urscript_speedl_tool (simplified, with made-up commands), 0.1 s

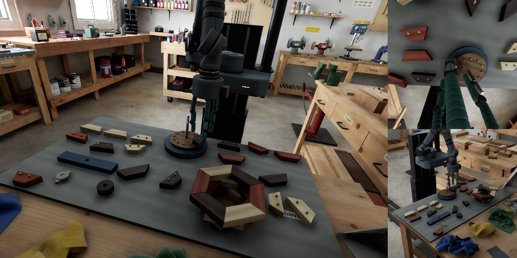R 61 354 660, 0 100 0, -82 0 -57, 61. Base. Camera 459, 4 47 88, 100 -8 0

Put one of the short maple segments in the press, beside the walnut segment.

speedl(in_tool([0.139, -0.032, -0.042, -0.05, 0.01, -0.13]), a=5)
rq_move(134)
set_base([0.000, 0.000, 0.00])
